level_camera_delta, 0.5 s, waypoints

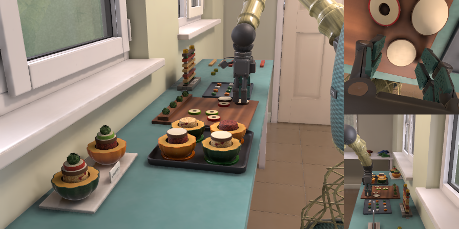R 254 389 1351, 0 100 0, 34 0 94, 66. Camera 431, -1 32 95, 100 4 0

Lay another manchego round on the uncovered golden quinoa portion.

R501511500500500500500
